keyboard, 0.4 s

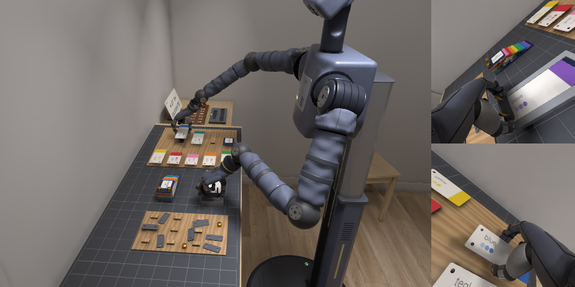R -175 743 1544, 0 100 0, -100 0 8, 55, tips 15 12 125, 24 82 126, 6 82 125, -10 41 60, -21 40 55. L -9 747 995, 0 100 0, 100 0 -9, 55, tips 15 -12 125, 24 -82 126, 6 -82 125, -10 -41 60, -22 -40 54. Base. Camera 802, 0 47 88, 100 0 0

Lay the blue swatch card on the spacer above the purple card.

R> r1 x15 L> f4 x15
